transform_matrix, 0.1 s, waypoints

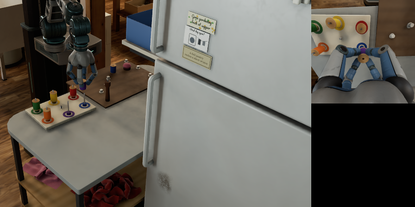R 564 -244 133, -1 1 -100, 71 70 0, 26, tips 0 -22 157, 22 0 157, 0 23 157, -23 0 157. Camera 1808 -1103 988, -57 62 -54, 70 71 7
matrix: -0.703 0.712 -0.006 0.564 0.712 0.703 0.006 -0.244 0.009 0.000 -1.000 0.133; gripper: 0.026; thumb: 0.000 -0.022 0.157; index: 0.022 0.000 0.157; middle: 0.000 0.023 0.157; ring: -0.023 0.000 0.157

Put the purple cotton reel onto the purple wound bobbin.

matrix: -0.708 0.706 -0.002 0.595 0.706 0.708 0.002 -0.339 0.003 0.000 -1.000 0.144; gripper: 0.012; thumb: 0.000 -0.016 0.154; index: 0.012 0.000 0.152; middle: 0.000 0.011 0.152; ring: -0.011 0.000 0.152
